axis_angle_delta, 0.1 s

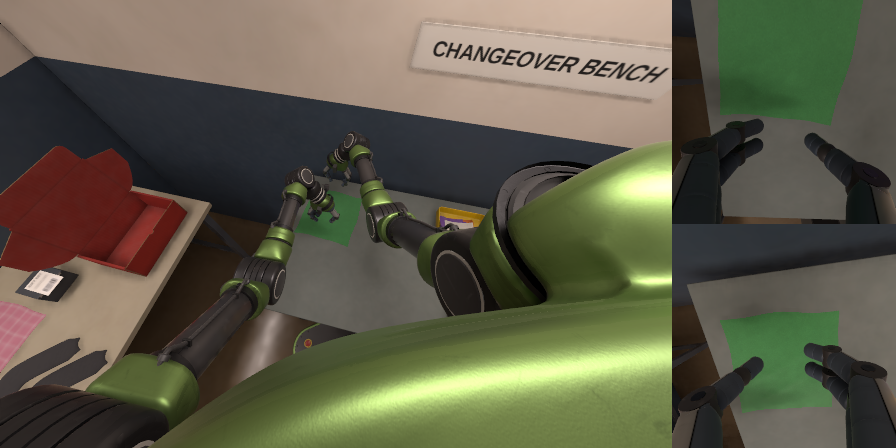R 691 -272 147, -1 0 -100, -61 -79 1, 44, tips 0 -31 146, 12 30 147, -12 30 147. L 529 -148 147, 0 -1 -100, -61 -79 1, 44, tips 0 31 145, 12 -30 147, -12 -30 146. Base. Head -22 62. Camera 96 -26 948, 43 -17 -89, -37 -93 0

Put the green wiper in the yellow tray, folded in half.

right position: 0.7 0.3 0.0; rotation: 0.13 -0.38 -0.92 1.2; gripper: 4.4; thumb: 0.0 0.0 0.0; index: 0.0 0.0 0.0; middle: 0.0 0.0 0.0
left position: 0.9 0.6 0.1; rotation: 0.45 -0.09 -0.89 1.1; gripper: 4.4; thumb: 0.0 0.0 0.0; index: 0.0 0.0 0.0; middle: 0.0 0.0 0.0
base: 0.0 0.0 0.0
